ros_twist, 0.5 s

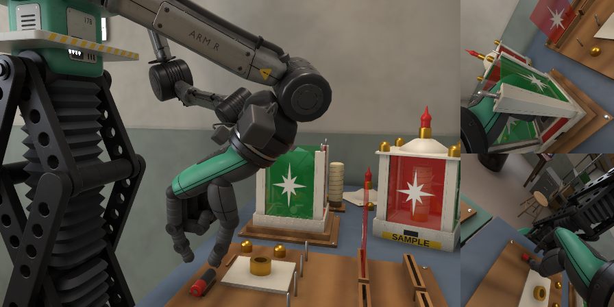R 359 -217 855, -3 9 -100, -100 0 3, 8, tips 15 30 124, 15 63 125, 6 43 74, -10 40 66, -21 39 60. L 433 76 841, 12 20 -97, -98 19 -8, 3, tips 14 -35 124, 16 -60 125, 7 -45 63, -10 -42 57, -22 -41 51. Base. Camera 523 -604 1028, -31 94 -13, 95 31 0

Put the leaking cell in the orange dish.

right_twist: {linear: {x: 0.000, y: 0.000, z: 0.000}, angular: {x: 0.00, y: 0.00, z: 0.00}}
right_gripper: {position: 0.008}
right_thumb: {thumb_x: 0.000, thumb_y: 0.000, thumb_z: 0.000}
right_index: {index_x: 0.000, index_y: 0.000, index_z: 0.000}
right_middle: {middle_x: 0.000, middle_y: 0.000, middle_z: 0.000}
right_ring: {ring_x: 0.000, ring_y: 0.000, ring_z: 0.000}
right_little: {little_x: 0.000, little_y: 0.000, little_z: 0.000}
left_twist: {linear: {x: 0.000, y: -0.001, z: 0.012}, angular: {x: 0.00, y: 0.00, z: 0.00}}
left_gripper: {position: 0.000}
left_thumb: {thumb_x: 0.000, thumb_y: 0.000, thumb_z: 0.000}
left_index: {index_x: 0.000, index_y: 0.004, index_z: -0.001}
left_middle: {middle_x: 0.000, middle_y: 0.001, middle_z: 0.002}
left_ring: {ring_x: 0.001, ring_y: -0.002, ring_z: -0.001}
left_little: {little_x: 0.000, little_y: 0.000, little_z: 0.000}
cmd_vel: {linear: {x: 0.000, y: 0.000}, angular: {z: 0.000}}
